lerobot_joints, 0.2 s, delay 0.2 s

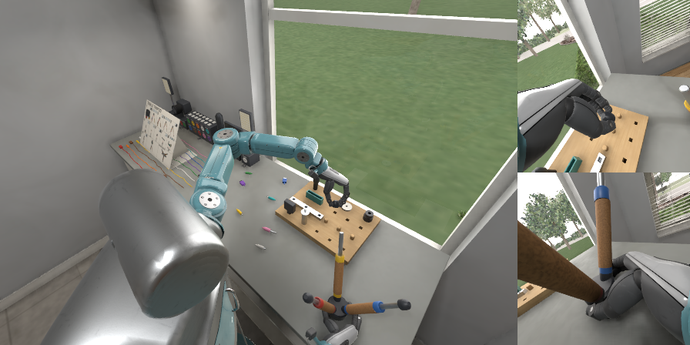R joints 57 15 -96 87 144 26 -11, 458 156 17, -3 93 -36, 100 3 0, 60, tips 15 9 124, 24 84 126, 7 83 125. L joints 75 95 -63 113 89 -54 37, 463 426 218, 3 -32 -95, -98 -19 3, 15, tips 15 -31 124, 24 -61 125, 6 -62 126. Torso joints 275. Base. Camera 286 -167 863, -11 75 -65, 99 9 -6
{"right_j1.pos": 56.6, "right_j2.pos": 14.5, "right_j3.pos": -95.7, "right_j4.pos": 86.5, "right_j5.pos": 143.9, "right_j6.pos": 26.3, "right_j7.pos": -10.6, "right_grip.pos": 62, "right_thumb_x.pos": 14.7, "right_thumb_y.pos": 8.9, "right_thumb_z.pos": 124.3, "right_index_x.pos": 24.0, "right_index_y.pos": 84.4, "right_index_z.pos": 125.8, "right_middle_x.pos": 6.8, "right_middle_y.pos": 83.3, "right_middle_z.pos": 125.2, "left_j1.pos": 75.2, "left_j2.pos": 95.1, "left_j3.pos": -62.7, "left_j4.pos": 112.9, "left_j5.pos": 89.3, "left_j6.pos": -53.8, "left_j7.pos": 37.5, "left_grip.pos": 16, "left_thumb_x.pos": 15.3, "left_thumb_y.pos": -31.0, "left_thumb_z.pos": 124.1, "left_index_x.pos": 24.1, "left_index_y.pos": -60.6, "left_index_z.pos": 125.2, "left_middle_x.pos": 6.1, "left_middle_y.pos": -62.0, "left_middle_z.pos": 125.7, "t1.pos": 274.9, "forward.pos": 0.0, "left.pos": 0.0, "turn_left.pos": 0.0}

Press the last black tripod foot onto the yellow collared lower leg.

{"right_j1.pos": 56.6, "right_j2.pos": 14.5, "right_j3.pos": -95.7, "right_j4.pos": 86.5, "right_j5.pos": 143.9, "right_j6.pos": 26.3, "right_j7.pos": -10.6, "right_grip.pos": 47, "right_thumb_x.pos": 15.6, "right_thumb_y.pos": 29.0, "right_thumb_z.pos": 122.2, "right_index_x.pos": 23.3, "right_index_y.pos": 75.7, "right_index_z.pos": 125.5, "right_middle_x.pos": 6.3, "right_middle_y.pos": 73.4, "right_middle_z.pos": 124.2, "left_j1.pos": 78.0, "left_j2.pos": 90.2, "left_j3.pos": -57.1, "left_j4.pos": 118.8, "left_j5.pos": 95.3, "left_j6.pos": -57.7, "left_j7.pos": 41.1, "left_grip.pos": 1, "left_thumb_x.pos": 15.5, "left_thumb_y.pos": -44.7, "left_thumb_z.pos": 120.3, "left_index_x.pos": 22.8, "left_index_y.pos": -54.7, "left_index_z.pos": 123.1, "left_middle_x.pos": 6.6, "left_middle_y.pos": -55.7, "left_middle_z.pos": 123.1, "t1.pos": 274.9, "forward.pos": 0.0, "left.pos": 0.0, "turn_left.pos": 0.0}
